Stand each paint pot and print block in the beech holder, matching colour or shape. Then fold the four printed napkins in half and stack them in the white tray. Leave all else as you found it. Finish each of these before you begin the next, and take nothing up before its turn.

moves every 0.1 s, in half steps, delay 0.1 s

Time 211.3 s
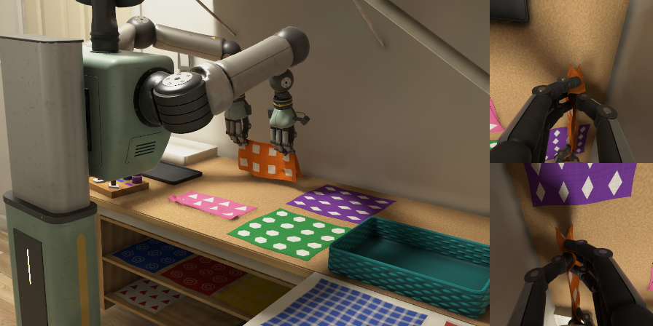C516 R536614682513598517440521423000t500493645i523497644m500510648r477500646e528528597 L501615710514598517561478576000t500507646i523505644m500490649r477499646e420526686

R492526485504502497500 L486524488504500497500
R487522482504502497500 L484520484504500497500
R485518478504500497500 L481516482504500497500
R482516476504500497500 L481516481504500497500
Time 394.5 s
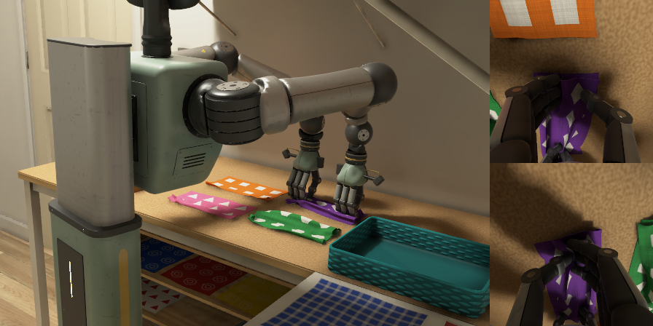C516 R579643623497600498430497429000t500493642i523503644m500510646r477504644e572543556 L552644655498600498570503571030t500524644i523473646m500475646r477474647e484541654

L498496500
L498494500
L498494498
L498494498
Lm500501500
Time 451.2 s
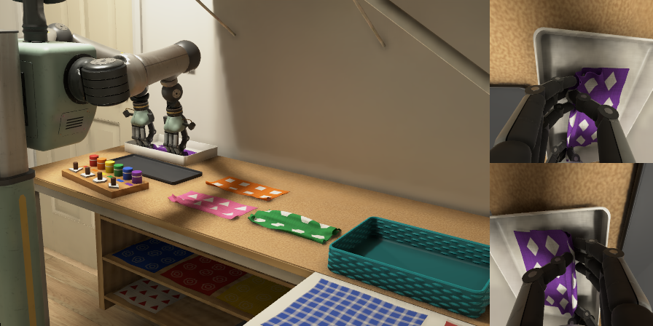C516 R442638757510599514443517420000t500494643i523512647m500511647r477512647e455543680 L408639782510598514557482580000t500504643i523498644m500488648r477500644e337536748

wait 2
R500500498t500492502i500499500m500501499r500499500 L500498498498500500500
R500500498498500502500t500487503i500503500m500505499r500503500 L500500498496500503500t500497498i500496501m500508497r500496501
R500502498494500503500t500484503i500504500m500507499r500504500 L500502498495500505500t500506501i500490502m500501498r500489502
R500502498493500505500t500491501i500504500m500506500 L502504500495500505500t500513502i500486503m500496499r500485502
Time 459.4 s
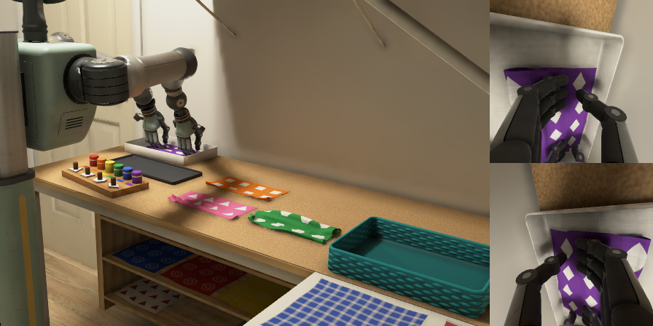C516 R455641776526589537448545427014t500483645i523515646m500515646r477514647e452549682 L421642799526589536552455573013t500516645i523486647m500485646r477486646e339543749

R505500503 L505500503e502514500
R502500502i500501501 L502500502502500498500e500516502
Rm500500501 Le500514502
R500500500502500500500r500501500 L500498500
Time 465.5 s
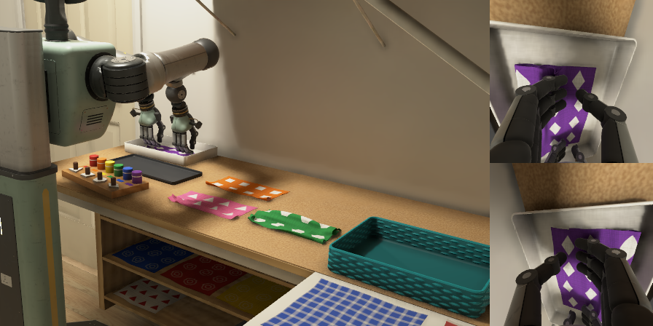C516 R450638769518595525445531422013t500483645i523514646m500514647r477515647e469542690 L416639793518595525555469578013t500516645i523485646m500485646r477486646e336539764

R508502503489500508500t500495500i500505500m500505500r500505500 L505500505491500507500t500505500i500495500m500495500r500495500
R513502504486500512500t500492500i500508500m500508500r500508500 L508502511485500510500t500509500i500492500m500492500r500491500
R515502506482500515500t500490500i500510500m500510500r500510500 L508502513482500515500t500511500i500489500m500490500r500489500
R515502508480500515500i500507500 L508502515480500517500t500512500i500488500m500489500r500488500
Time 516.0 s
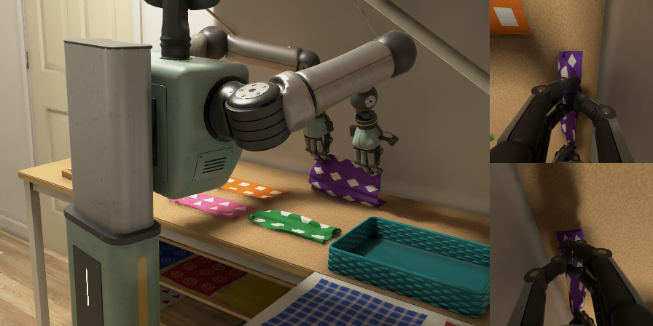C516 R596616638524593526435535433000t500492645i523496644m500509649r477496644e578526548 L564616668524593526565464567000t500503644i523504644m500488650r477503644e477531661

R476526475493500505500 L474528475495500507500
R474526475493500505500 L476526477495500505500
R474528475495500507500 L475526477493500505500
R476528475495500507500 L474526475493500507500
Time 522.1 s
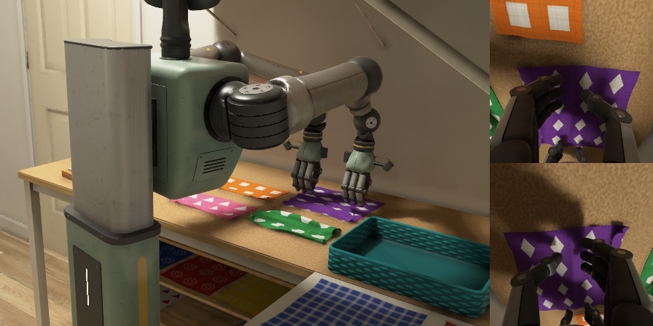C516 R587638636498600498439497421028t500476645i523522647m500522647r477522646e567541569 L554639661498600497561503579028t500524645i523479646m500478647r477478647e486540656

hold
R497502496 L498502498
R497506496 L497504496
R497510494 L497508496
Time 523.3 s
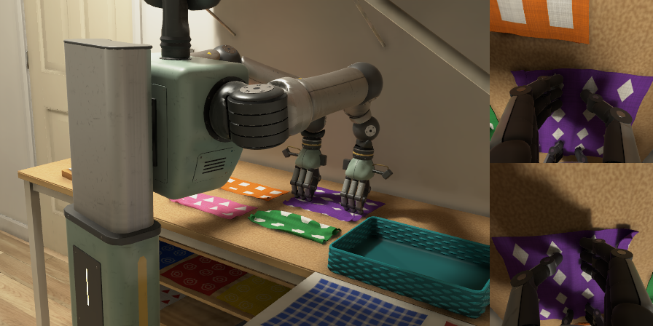C516 R587643635498600498439497421027t500477644i523522647m500522647r477522646e567545569 L554644660498600497560504580028t500523645i523479646m500478647r477478647e486544656

R497502496 L498500498
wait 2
Rt500502501i500497500m500496500r500497500 Lt500497500i500503500m500504500r500503500
Rt500504501i500495500m500495500r500495500 Lt500496500i500504500m500505500r500505500
Rm500495500 Lt500496500i500504500m500505500
Rt500505500i500495500m500495500r500495500 Lt500495500i500504500m500505500r500505500
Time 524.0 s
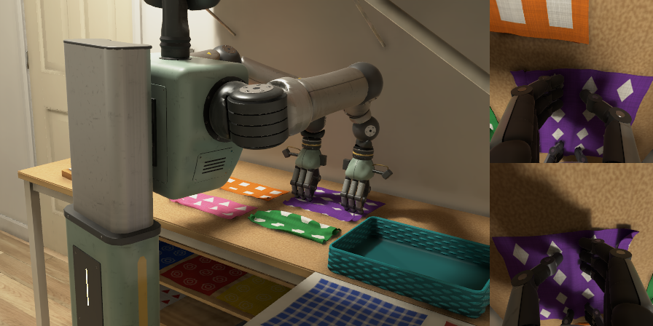C516 R587643636498600498439497421024t500478645i523520647m500519647r477520646e568545569 L554644660498600497560503580024t500522645i523481646m500481647r477481647e486544656

Rt500506500i500495500m500495500r500495500 Lt500495500i500504500m500505500r500505500
Rt500501499i500495500m500495500r500495500 Lt500495500i500504500m500505500r500505500
Ri500495500m500495500r500495500 Lt500495500i500504500m500506500r500505500
Ri500495500m500495500r500495500 Lt500495500i500504500m500506500r500505500
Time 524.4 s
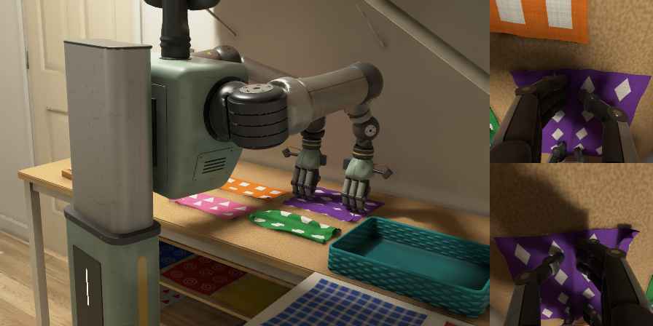C516 R587643636498600498439497421016t500480646i523514647m500513647r477514647e568544569 L554644660498600497560503580015t500519645i523485646m500486647r477486647e486544656

Ri500495500m500494500r500495500 Lt500495500i500505500m500506500r500505500
Ri500495500m500494500r500495500 Lt500494500i500505500m500506500r500505500
Rt500500501i500494500m500494500r500495500 Lt500494500i500505500m500506500r500505500
Ri500494500m500494500r500495500 Lt500494500i500505500m500506500r500505500
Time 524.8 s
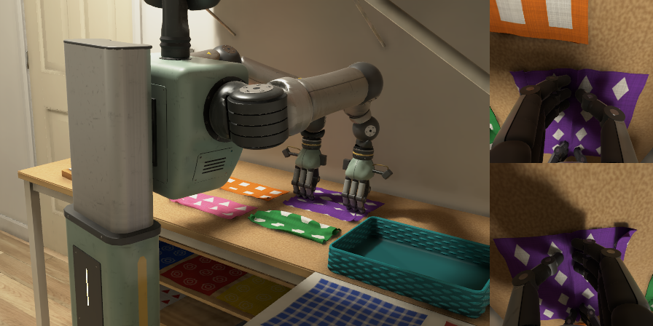C516 R587643636498600498439497421011t500478645i523509647m500508647r477508647e568545569 L554644660498600497560503580004t500515645i523490647m500493647r477492647e486544656

Ri500494500m500494499r500495500 Lt500494499i500505500m500505499r500505500
Ri500495499m500495499r500494499 Lt500493499i500505500r500505500
Rt500506498m500496498r500497498 Lt500493499i500505500
Rt500512496i500496497m500494497r500496497 Lt500495498i500501499m500504498r500502499
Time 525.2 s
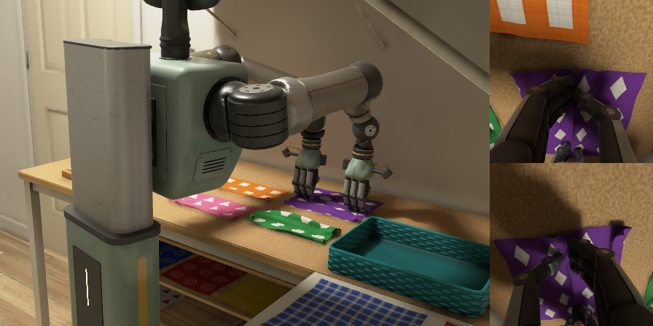C516 R587643635498600498439497421007t500478646i523502647m500502647r477503647e568544569 L553644660498600497560503580000t500511646i523496647m500497647r477498647e486544656

Rt500516495i500494497m500493497r500495498 Lt500490495i500503498m500508497r500504498
Lt500485493i500505497m500510496r500506497
Lt500486493i500506498m500511496r500506497
Rt500508497i500498500m500494498r500497499 Lr500504498
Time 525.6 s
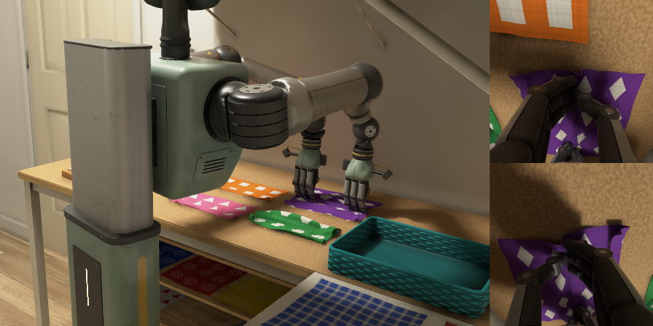C516 R587644635498600498439497421000t500487643i523497644m500500646r477499645e568545569 L554644660498600497560504580000t500508645i523500645m500496648r477502645e486544656

Ri500498500r500497499 Li500502499
Rt500508497
hold
hold
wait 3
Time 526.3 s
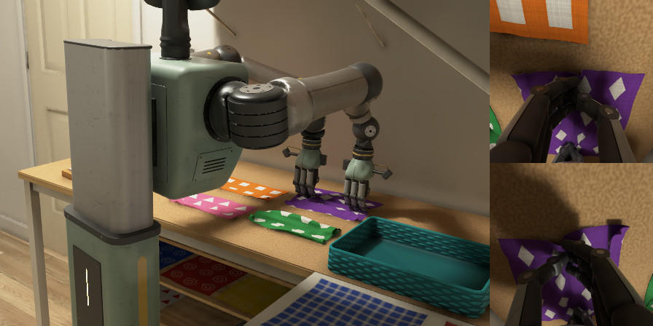C516 R587643635498600498439497421000t500488644i523494644m500500647r477496644e568545569 L554644660498600497560503580000t500507645i523503644m500495648r477506643e486544656

hold
Rt500509497
hold
Rr500499500
Rm500493497r500498500
hold
Rt500509496
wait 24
R497496496 L497498496
R497494496 L497494496
R499490496 L498488498
R499486496 L500486498
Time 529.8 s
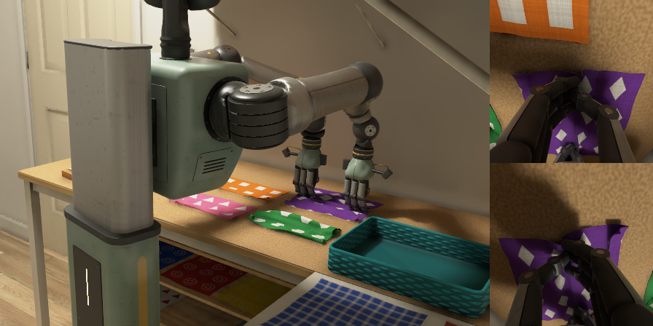C516 R587643635498600498439497421000t500489643i523494644m500501647r477494644e568544569 L553644660498600497560504580000t500506644i523503643m500494649r477506643e486543656

R498484498 L498486498
R498486498 L498488498
R498490498 L498490498
R497494496 L498492498
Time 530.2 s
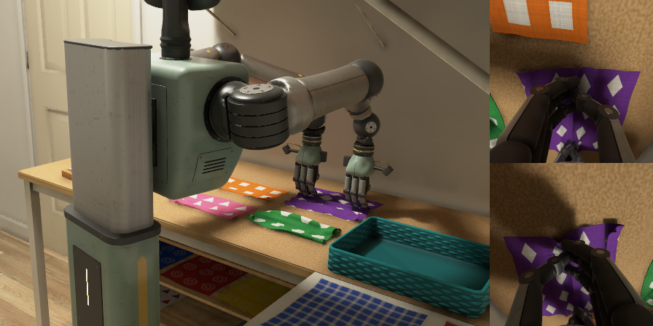C516 R587640635498600498439497421000t500489643i523494644m500501647r477494644e568543568 L554641660498600497560504580000t500506644i523503643m500494649r477506643e485542656

R497496496 Lt500497499i500494502m500504497r500492502
Ri500503500m500496497r500504500
Rt500506498i500505501m500497497r500505501 Li500496502r500494502
Rt500498500i500507502m500501499r500508502 Lt500497499i500498501m500504498r500497501
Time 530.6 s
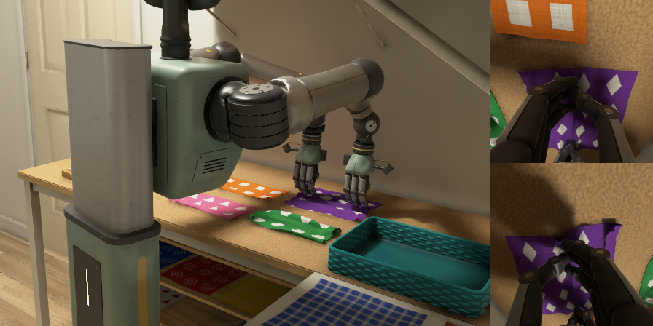C516 R587640635498600498439497421000t500489643i523495644m500502647r477494644e568542568 L553640660498600497560504580000t500507645i523500645m500493648r477501645e485541656

Rt500497501i500506502 Lt500498499
Lm500504498
Rt500501500i500501500m500498499r500501500
Rt500507498i500497499m500495498r500497499
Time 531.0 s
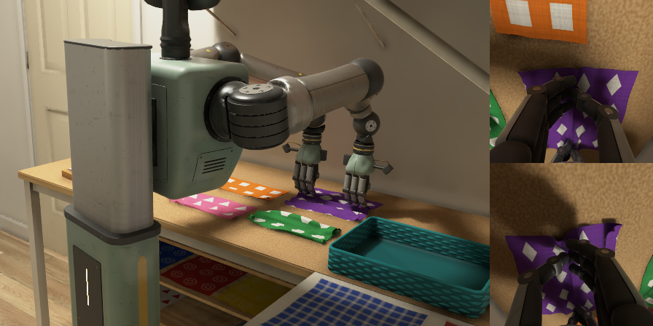C516 R587640635498600498439497421000t500487644i523502646m500504647r477502646e568542568 L554640660498600497560504580000t500507645i523498646m500493648r477498646e485541656

Rt500510496i500496498m500494497r500495498
Rt500507497r500497499
Rt500503498i500502500m500498498r500502500 Lt500501499i500497501m500501499r500497501
Rt500490501i500517503m500510500r500517503 Lt500513501i500484502m500489500r500484502
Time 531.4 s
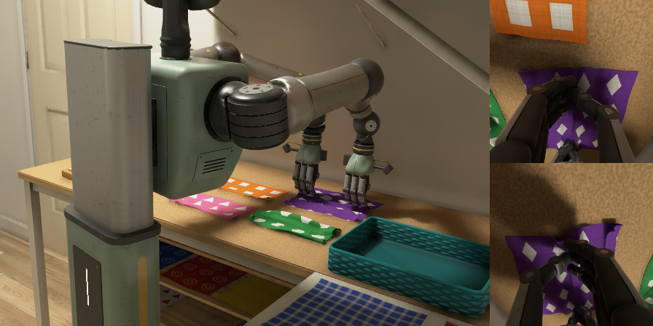C516 R587640635498600498439497421000t500491643i523498644m500504646r477498644e568542568 L554640660498600497560504580000t500507645i523498646m500493648r477498646e485541656

Rt500478502i500526503m500524501r500526503 Lt500522500i500477501m500479500r500477501
Rt500473503i500528502m500529501r500528502 Lt500525500i500475500m500476499r500475500
Rt500479501r500519500 Lt500522499m500483499
Ri500516499m500513499r500516499 Lt500514500i500486500m500488499r500486500
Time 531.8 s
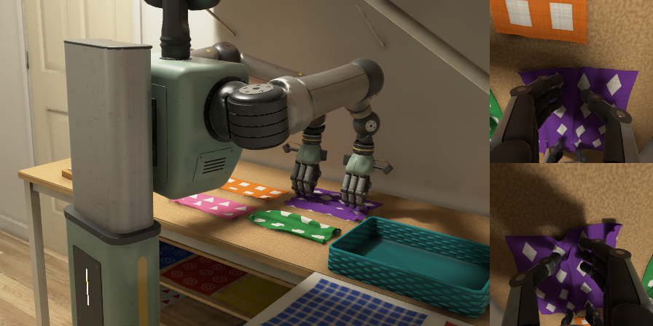C516 R587640635498600498439497421039t500471645i523524647m500527647r477524647e568542568 L554640660498600497560504580037t500527645i523475647m500473647r477475647e485541656

hold
Lm500496500
Rr500502500
Ri500501500m500501500
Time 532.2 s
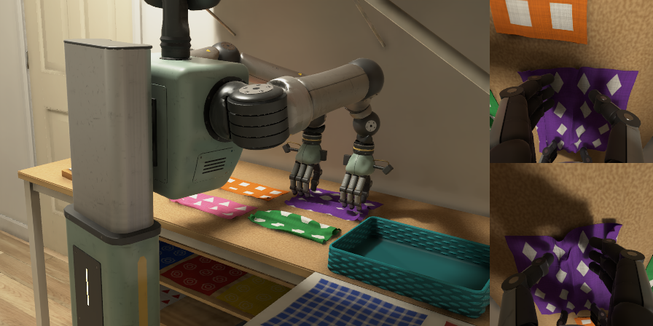C516 R587640635498600498439497421056t500462645i523536646m500536646r477536647e568542568 L554640660498600497560504580055t500538645i523464647m500464647r477464647e485541656

hold
R500498498 L497498496
L497500496
R498500498
R498500498
L497498496
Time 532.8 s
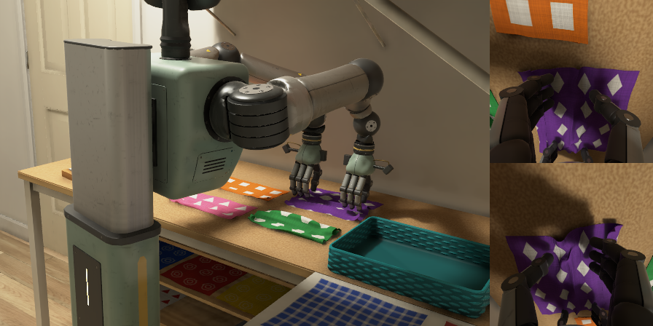C516 R587640635498600498439497421056t500462645i523536646m500536646r477536647e568542568 L553641660498600497560504580056t500538645i523464647m500464647r477464647e485542656

L497500496502500500500
R500500498
hold
L496498499
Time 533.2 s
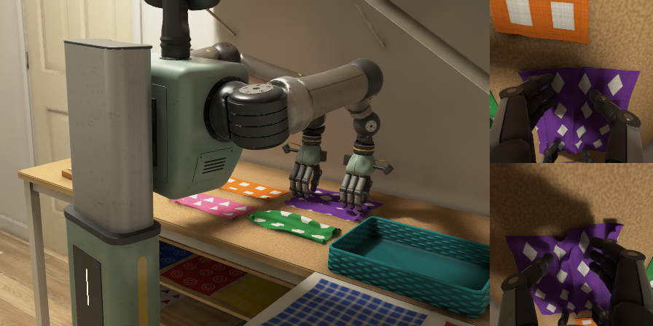C516 R587640635498600498439497421056t500462645i523536646m500536646r477536647e567543569 L553641660498600498560503580056t500538645i523464647m500464647r477464647e485542656

hold
R498498498502500498500 L498498498
hold
R497498496500500500500
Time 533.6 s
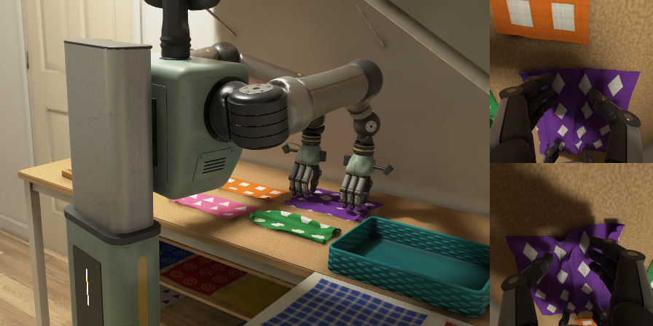C516 R587640636498600498439497421056t500462645i523536646m500536646r477536647e568543568 L553641660498600498560503580056t500538645i523464647m500464647r477464647e485542657

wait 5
R497498496
hold
hold
R498500498 L497500496
R498502498 L498502498
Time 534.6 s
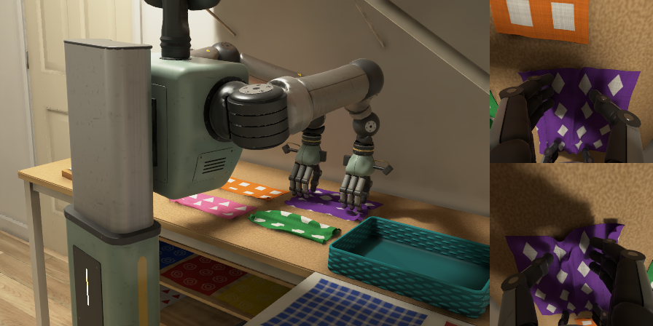C516 R587640635498600498439497421056t500462645i523536646m500536646r477536647e568543568 L553641660498600498560503580056t500538645i523464647m500464647r477464647e485542657

R497506496 L498506498
R499506496 L498508498
R499508496 L498508498
R497508496 L498506498
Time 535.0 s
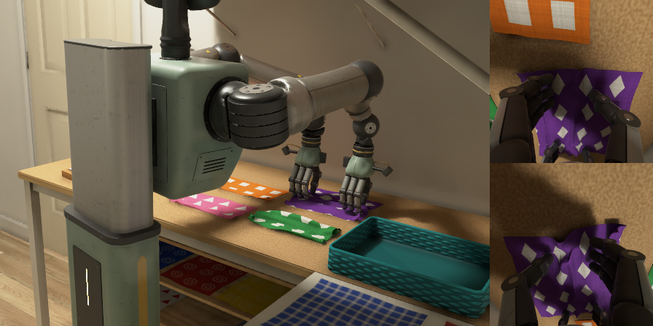C516 R587641635498600498439497421056t500462645i523536646m500536646r477536647e568543568 L553642659498600498560503580056t500538645i523464647m500464647r477464647e485542657

R498506498 L498506498
R498504498 L498504498
R497504496 L498504498
hold
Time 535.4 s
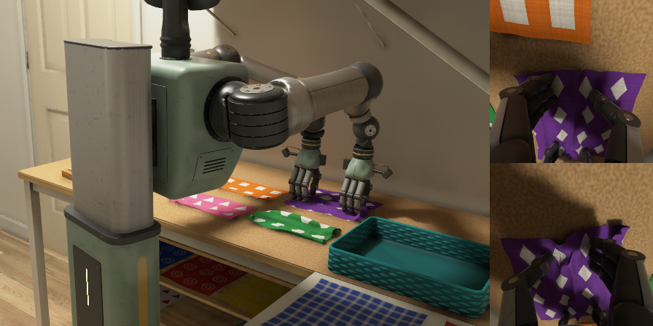C516 R587643636498600498439497421056t500462645i523536646m500536646r477536647e568545569 L553644660498600498560503580056t500538645i523464647m500464647r477464647e485543657

hold
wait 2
Rt500503500i500497500m500497500r500496500 Lt500496500i500504500m500504500r500504500
Rt500505500i500495500m500495500r500495500 Lt500495500i500505500m500505500r500505500
Rr500495500 Lt500495500i500505500m500505500r500506500
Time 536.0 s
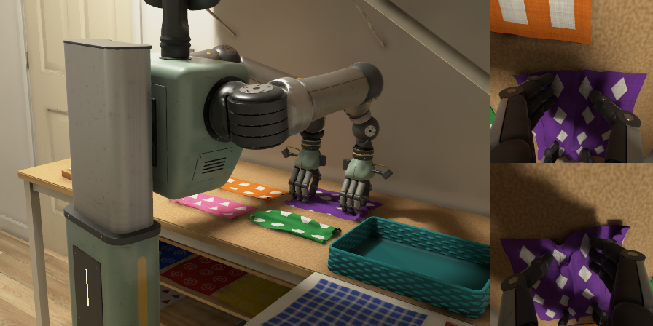C516 R587643636498600498439498421056t500462645i523536646m500536646r477536647e568545568 L553644660498600498560503580055t500538645i523465647m500465647r477465647e485544657

Rt500505500i500495500m500495500r500495500 Lt500495500i500506500m500505500r500506500
R497502496t500505500i500495500m500495500r500495500 L497500496t500494500i500506500m500506500r500506500
Rt500505500i500495500m500495500r500495500 Li500506500m500506500r500506500
Rt500505500i500495500m500495500r500495500 Lt500494500i500506500m500506500r500506500
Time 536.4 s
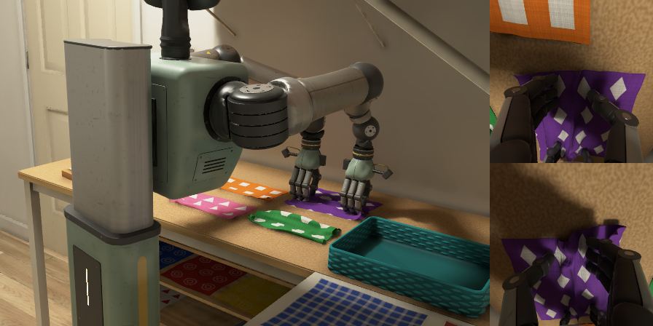C516 R587643636499600499439498421048t500464645i523530646m500530646r477530647e568545568 L553644660498600498560503580045t500534645i523472647m500471647r477472647e485544657

Rt500505500i500496500m500495500r500495500 Lt500494500i500506500m500506500r500506500
Rt500505500i500496500m500495500r500495500 Lt500494500i500506500m500506500r500506500
Rt500505500i500496500m500495500r500495500 Lt500494500i500506500m500506500r500506500
Rt500505500i500496500m500495500r500495500 Lt500493500i500506500m500506500r500506500
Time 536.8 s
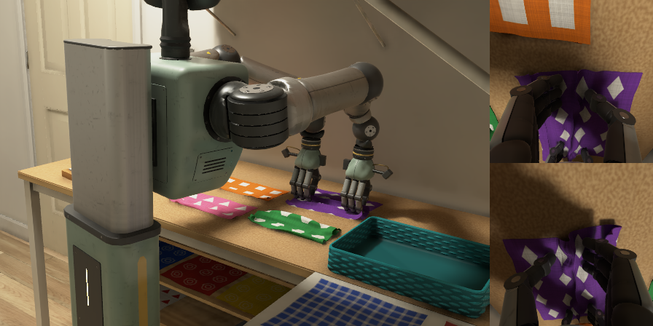C516 R588643636499600499439498421040t500466645i523525646m500524646r477524647e568545568 L553644660498600498560503580034t500530646i523478647m500478647r477479647e485544657

Rt500505500i500496500m500495500r500495500 Lt500493499i500506499m500506499r500506499
Rt500505500i500496500m500495500r500495500 Lt500493499i500506499m500506499r500506499
Rt500501500i500496500m500495500r500495500 Lt500493499i500506500m500505500r500506500
Ri500496500m500495500r500495500 Li500505500m500504500r500505500
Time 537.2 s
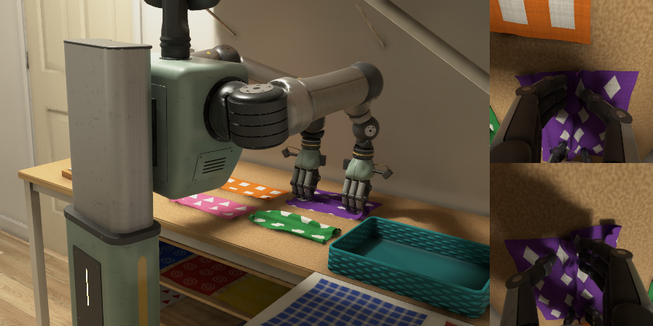C516 R588643636499600499439498421033t500468645i523521646m500519647r477518647e568544568 L553644660498600498560503580022t500525645i523485647m500485646r477486647e485544657

Ri500496500m500495500r500495500 Lt500494500i500505500m500504500r500505500
Ri500496500m500495500r500495500 Lt500495500i500505500m500505500r500505500
Ri500496500m500495500r500494500 Lt500495500i500505500m500505500r500505500
Ri500496500m500495500r500494500 Lt500494500i500505500m500505500r500505500
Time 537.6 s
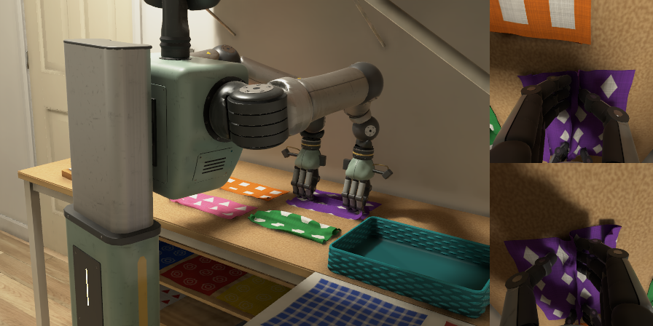C516 R587643636499600499439498421028t500468645i523516646m500513647r477512647e568544568 L553644659498600498560503580012t500520645i523491647m500490647r477492647e485544657

Ri500496500m500495500r500494500 Lt500494500i500506500m500505500r500506500
Ri500496500m500495500r500494500 Lt500494500i500506500m500505500r500505500
Ri500495500m500495500r500494500 Lt500493500m500505500
Ri500495500m500495500r500494500 Lt500493499m500505499
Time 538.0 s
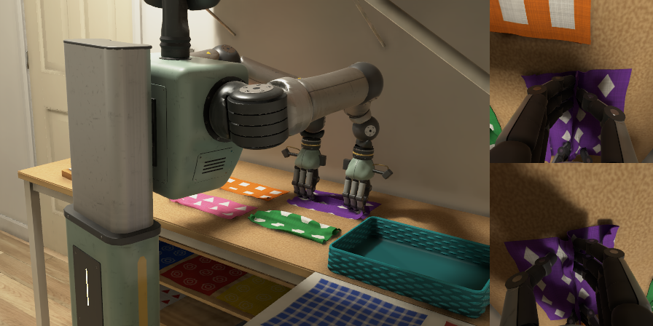C516 R587643636499600499439498421022t500467645i523512646m500507647r477506647e568544568 L553644660498600498560503580003t500516646i523498647m500495647r477498647e485544657

Ri500495500m500495500 Lt500494498i500502499m500503499r500503499
Ri500495500m500496500 Lt500489495i500504498m500506497r500505498
Ri500495500r500499499 Lt500485493i500506497m500509496r500507497
Ri500495500 Lt500485493i500506497r500506497
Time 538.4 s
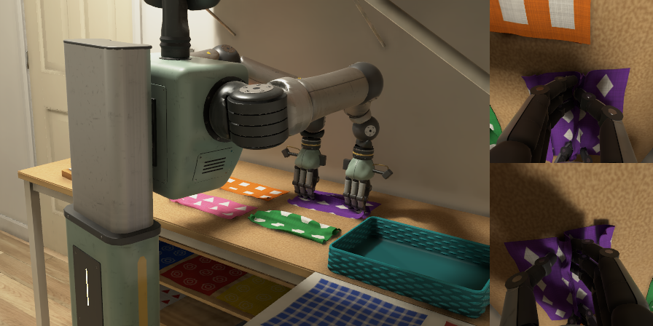C516 R587643636499600499439498421017t500467645i523506647m500502647r477501647e568545568 L553644660498600498560503580000t500514646i523501646m500495648r477501646e485544657

Rt500503499i500499499m500498499r500499499
Rt500508498i500498498m500496498r500497498
Rt500513497i500496498m500494497r500494498
Rt500514497i500496498m500494497r500494497
